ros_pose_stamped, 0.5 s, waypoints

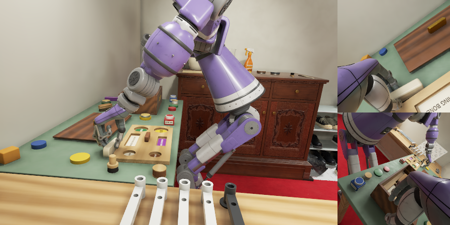R 360 -297 933, 0 0 -100, -35 94 0, 26, tips 15 26 124, 24 67 126, 6 67 125, -10 40 66. L 350 516 787, 0 0 -100, -100 -1 0, 16, tips 15 -29 124, 24 -60 126, 6 -60 125, -10 -42 56. Base. Camera 123 1139 1072, 8 -96 -27, -100 -9 4
right_pose: {position: {x: 0.3598, y: -0.2969, z: 0.9326}, orientation: {x: -0.178, y: 0.984, z: 0.000, w: 0.001}}
right_gripper: {position: 0.0262}
right_thumb: {thumb_x: 0.0148, thumb_y: 0.0261, thumb_z: 0.1241}
right_index: {index_x: 0.0237, index_y: 0.0674, index_z: 0.1258}
right_middle: {middle_x: 0.0062, middle_y: 0.0672, middle_z: 0.1255}
right_ring: {ring_x: -0.0103, ring_y: 0.0401, ring_z: 0.0656}
left_pose: {position: {x: 0.3501, y: 0.5158, z: 0.7867}, orientation: {x: 0.711, y: -0.703, z: 0.001, w: 0.000}}
left_gripper: {position: 0.0157}
left_thumb: {thumb_x: 0.0150, thumb_y: -0.0292, thumb_z: 0.1242}
left_index: {index_x: 0.0238, index_y: -0.0596, index_z: 0.1255}
left_middle: {middle_x: 0.0065, middle_y: -0.0604, middle_z: 0.1250}
left_ring: {ring_x: -0.0097, ring_y: -0.0423, ring_z: 0.0562}
base: {forward: 0.0000, left: 0.0000, turn_left: 0.000}

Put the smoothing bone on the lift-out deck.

right_pose: {position: {x: 0.3597, y: -0.2966, z: 0.9328}, orientation: {x: -0.178, y: 0.984, z: 0.000, w: 0.001}}
right_thumb: {thumb_x: 0.0149, thumb_y: 0.0255, thumb_z: 0.1240}
right_index: {index_x: 0.0236, index_y: 0.0674, index_z: 0.1258}
right_ring: {ring_x: -0.0103, ring_y: 0.0403, ring_z: 0.0652}
left_pose: {position: {x: 0.3500, y: 0.5162, z: 0.7921}, orientation: {x: 0.708, y: -0.706, z: 0.000, w: 0.001}}
left_gripper: {position: 0.0250}
left_thumb: {thumb_x: 0.0149, thumb_y: -0.0240, thumb_z: 0.1243}
left_index: {index_x: 0.0240, index_y: -0.0663, index_z: 0.1256}
left_middle: {middle_x: 0.0065, middle_y: -0.0663, middle_z: 0.1251}
left_ring: {ring_x: -0.0097, ring_y: -0.0419, ring_z: 0.0571}
base: {forward: 0.0001, left: 0.0000, turn_left: 0.000}
